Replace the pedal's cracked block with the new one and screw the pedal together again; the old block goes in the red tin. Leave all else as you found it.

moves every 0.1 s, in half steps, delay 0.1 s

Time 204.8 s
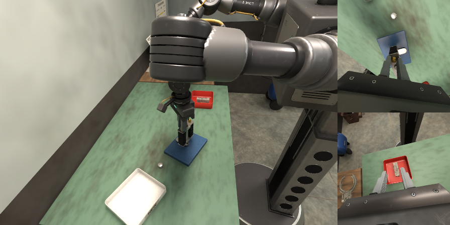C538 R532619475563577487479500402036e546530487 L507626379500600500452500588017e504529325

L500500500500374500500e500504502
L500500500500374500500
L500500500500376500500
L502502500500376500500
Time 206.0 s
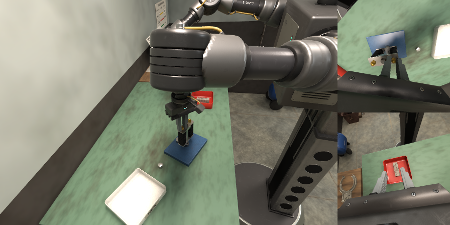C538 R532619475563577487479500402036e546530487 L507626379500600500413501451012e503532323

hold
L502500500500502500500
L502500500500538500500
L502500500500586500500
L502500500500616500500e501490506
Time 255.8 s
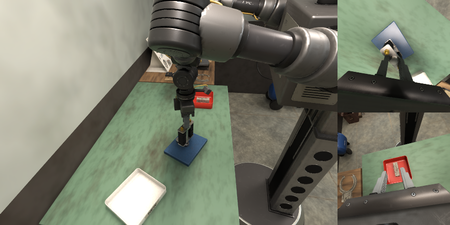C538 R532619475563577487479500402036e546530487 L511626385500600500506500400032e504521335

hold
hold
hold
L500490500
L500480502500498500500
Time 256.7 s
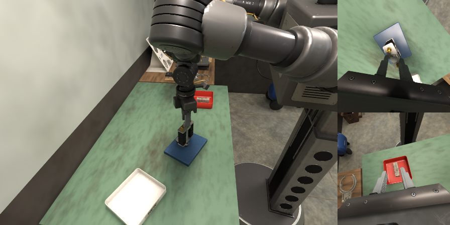C538 R532619475563577487479500402036e546529487 L511623385500600500532500405028e505519334

L500500500500386500500
L500498500500384500500e499506496
L500500500500384500500
L500500500500384500500
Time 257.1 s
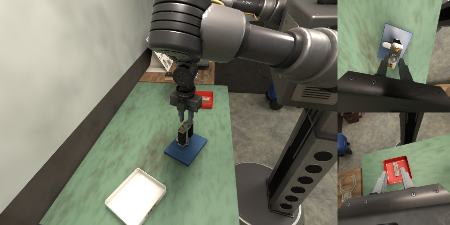C538 R532619475563577487479500402036e546529487 L511623385500600500590500457028e505521334

L502500500500384500500e498504498
L500500500500384500500
L500500500500384500500
L500500500500384500500e500506500
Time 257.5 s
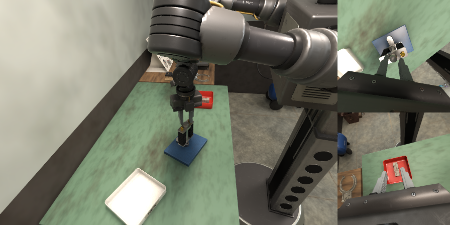C538 R532619475563577487479500402036e546529487 L511623385500600500594500535028e504522333

L500500500500386500500
L502500500500386500500
L502500500500384500500
L500500500498384500500e499500504
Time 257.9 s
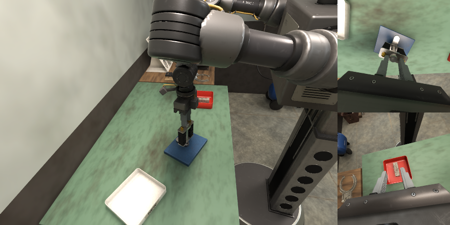C538 R532619475563577487479500402036e546529487 L511623385500600501539499592028e504523332

L500500500498386500500
L500498500500384500500
L502500500500384500500
L500500500500384500500
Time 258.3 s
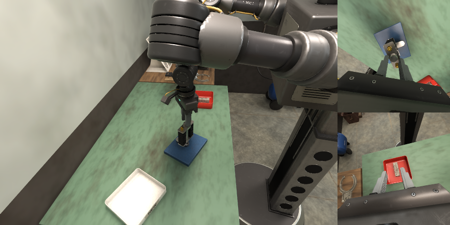C538 R532619475563577487479500402036e546529487 L511623385500600500460500592028e504525332

L500500500498384500500e499500504
L500500500500386500500
L500500500500386500500
L500500500500388500500
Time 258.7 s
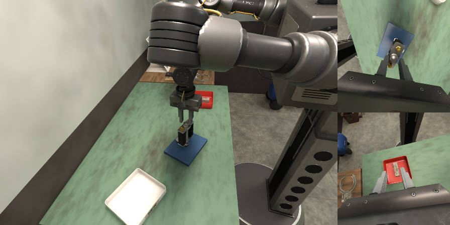C538 R532619475563577487479500402036e546530487 L511623385500600500406500534028e503526332

L500508500500420500500
L500518500500464500500
L502516500
L502508500
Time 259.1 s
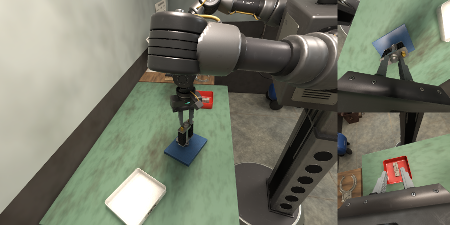C538 R532619475563577487479500402036e546529487 L511625385500600500402500479028e503529331

hold
hold
L500500500500500500472
L500500500
hold
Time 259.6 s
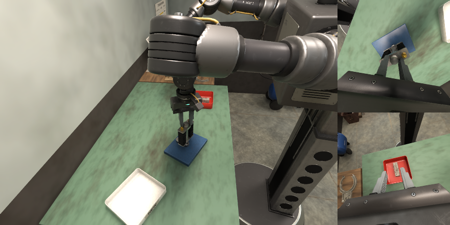C538 R532619475563577487479500402036e546529487 L511626385500600500402500479028e503529331

hold
hold
hold
L502500500500516500500e501492504
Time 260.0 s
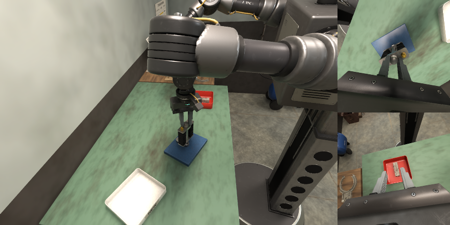C538 R532619475563577487479500402036e546529487 L511626385500600500402500479022e503529331

L502500500500560500500
L502500500500598500500
L502500500500614500500e501492504
L502500500500618500500
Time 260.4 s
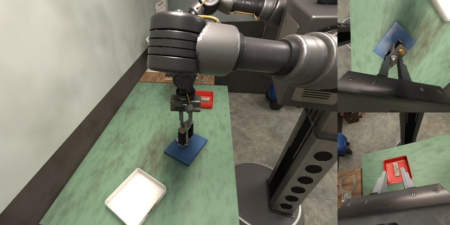C538 R532619475563577487479500402036e546529487 L511626385500600500403500525022e503528331

L502500500500618500500
L502500500500618500500
L502500500500618500500e501490504
L502500500500616500500
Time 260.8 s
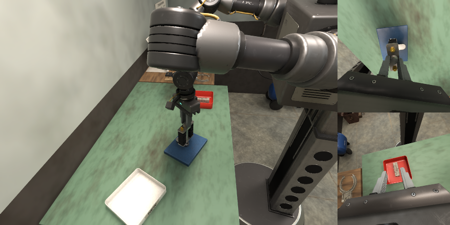C538 R532619475563577487479500402036e546529487 L511626385500600500453500588022e503527332

L502500500500616500500
L502500502500618500500e501492504
L502500502500618500500
L502500502500618500500
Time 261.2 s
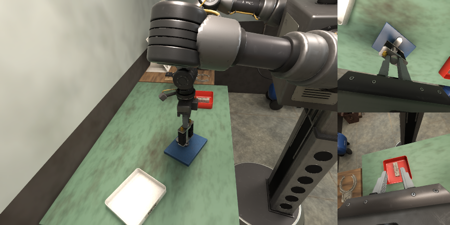C538 R532619475563577487479500402036e546529487 L511626385500600500533500594022e503525333

L502500502500618500500e501492504
L502500502500618500500
L502500502500618500500
L502500502500618500500e502492502
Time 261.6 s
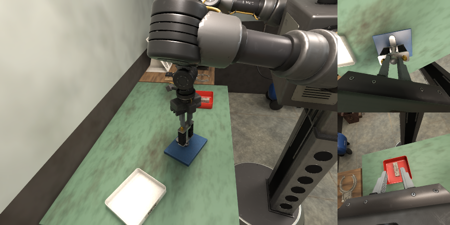C538 R532619475563577487479500402036e546529487 L511626385500600500591500540022e504524334

L502500502500620500500
L502500502500618500500
L502500502500616498500e501492504
L502500502500608498500
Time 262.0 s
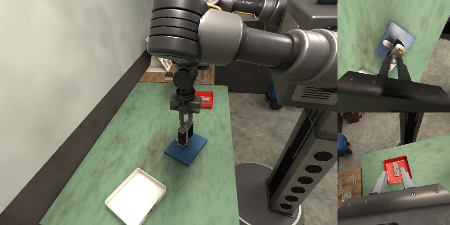C538 R532619475563577487479500402036e546529487 L511626385500600500591500460022e504523334

L504500503500588498500
L504500503500570500500
L504500503500562500500
L504500503500560498500e502494502
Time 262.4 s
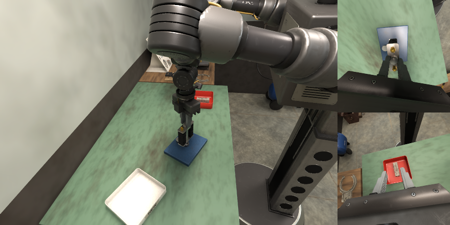C538 R532619475563576487479500402036e546529487 L511626385500600500553500415022e504522335

L504500503500560498500
L504500503500552500500
L502500502500530500500
hold
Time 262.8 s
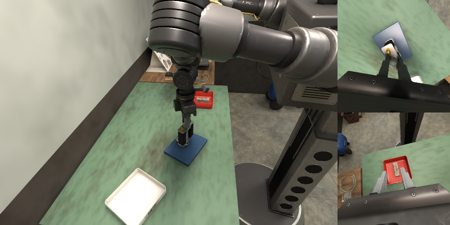C538 R532619475563577487479500402036e546529487 L511626385500600500518500402022e504521335

hold
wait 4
L502500502500500500510
L502500502500500500506
hold
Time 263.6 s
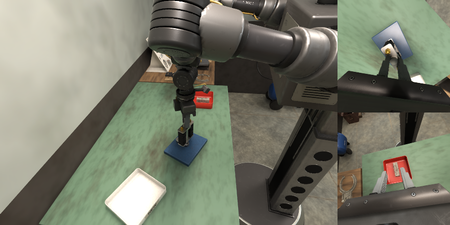C538 R532619475563577487479500402036e546529487 L511626385500600500517500401027e504521336

hold
L500494498
L500484498
L500468498
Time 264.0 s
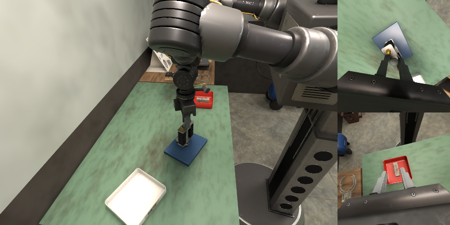C538 R532619475563577487479500402036e546529487 L511626385500600500517500401028e504521336

L496450497
L487440483500500500532
L469442456e526460444
L451452430
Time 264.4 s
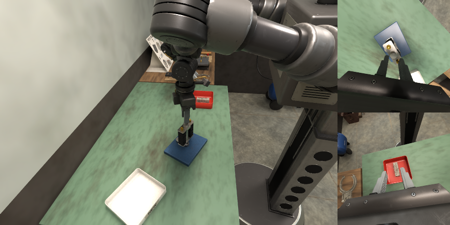C538 R532619475563577487479500402036e546529487 L510617384500600500517500401028e507514332

L436460413e525500405
L436464413e524510411
L449474432e521502439
L462480451e524468478
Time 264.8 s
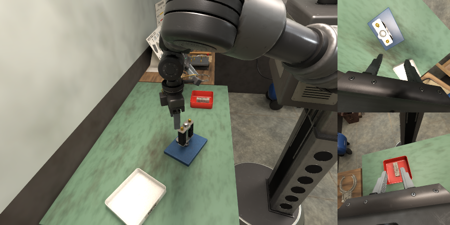C538 R532619475563577487479500402036e546530487 L499608368500600500517500401060e512512314

L471482460e536422513
L477482469e536418527
L487488481e523452520
L497496493500498500500
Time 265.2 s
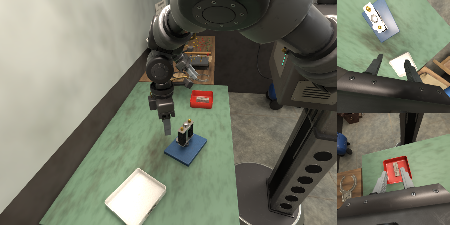C538 R532619475563577487479500402036e546530487 L492604360500600500517500401060e519501313

hold
hold
L500500502
hold
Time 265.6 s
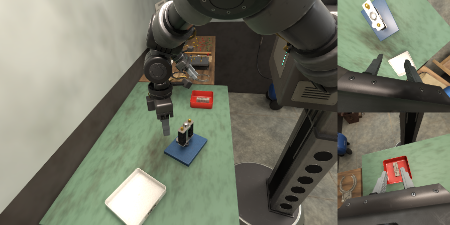C538 R532619475563577487479500402036e546530487 L491604358500600500517500402060e520499314

hold
hold
hold
hold
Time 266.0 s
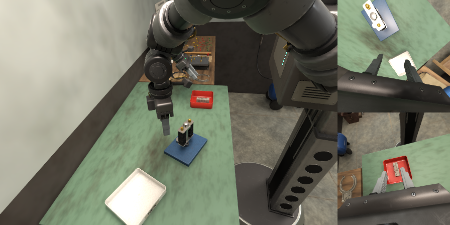C538 R532619475563577487479500402036e546530487 L491604359500600500517500402060e520500314

hold
hold
hold
hold
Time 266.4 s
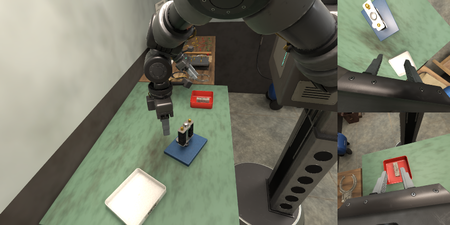C538 R532619475563577487479500402036e546530487 L491604359500600500517500402060e520500314

hold
hold
hold
hold
